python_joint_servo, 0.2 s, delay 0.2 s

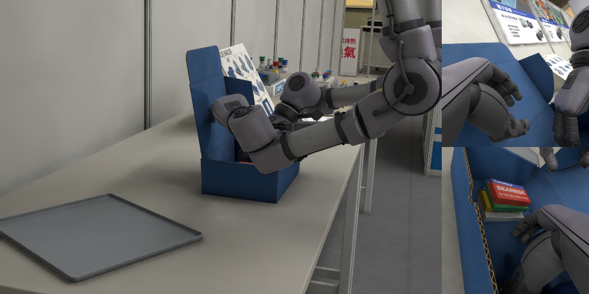R joints -19 -3 94 -146 59 107, 301 -56 836, 0 1 -100, 53 85 1, 77, tips 16 -1 124, 25 92 126, 5 90 124, -15 93 122, -38 92 108. L joints -25 -3 89 -77 52 71, 338 45 960, 41 -64 -65, -54 40 -74, 30, tips 15 -24 124, 22 -70 125, 5 -69 126, -13 -70 122, -33 -71 110. Torso joints 617. Base. Camera -268 1232 1242, 46 -85 -24, -88 -48 3
right.servo_j([-0.328, -0.054, 1.635, -2.547, 1.033, 1.861])
right.gripper.move(0.077)
right.move_thumb(0.016, -0.001, 0.124)
right.move_index(0.025, 0.092, 0.126)
right.move_middle(0.005, 0.090, 0.124)
right.move_ring(-0.015, 0.093, 0.122)
right.move_little(-0.038, 0.092, 0.108)
left.servo_j([-0.437, -0.049, 1.555, -1.341, 0.904, 1.233])
left.gripper.move(0.030)
left.move_thumb(0.015, -0.024, 0.124)
left.move_index(0.022, -0.070, 0.125)
left.move_middle(0.005, -0.069, 0.126)
left.move_ring(-0.013, -0.070, 0.122)
left.move_little(-0.033, -0.071, 0.110)
torso.move(0.617)
base.move(0.000, 0.000, 0.000)

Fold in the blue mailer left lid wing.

right.servo_j([-0.326, -0.051, 1.594, -2.540, 1.000, 1.834])
right.gripper.move(0.075)
right.move_thumb(0.015, 0.002, 0.125)
right.move_middle(0.005, 0.092, 0.125)
right.move_little(-0.037, 0.091, 0.109)
left.servo_j([-0.539, 0.001, 1.585, -1.192, 0.945, 1.025])
left.move_thumb(0.015, -0.025, 0.124)
left.move_index(0.023, -0.070, 0.125)
left.move_middle(0.005, -0.069, 0.125)
left.move_ring(-0.013, -0.069, 0.122)
left.move_little(-0.034, -0.074, 0.110)
torso.move(0.615)
